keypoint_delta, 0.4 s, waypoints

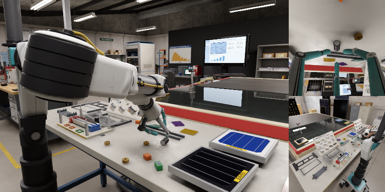R 72 307 817, 34 74 59, -57 -34 75, 44, tips 0 -28 199, 24 14 199, -25 14 200. Base. Camera 374, 0 18 98, 100 2 0

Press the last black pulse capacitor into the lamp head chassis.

R510546518i500500500m500500500 B500500500
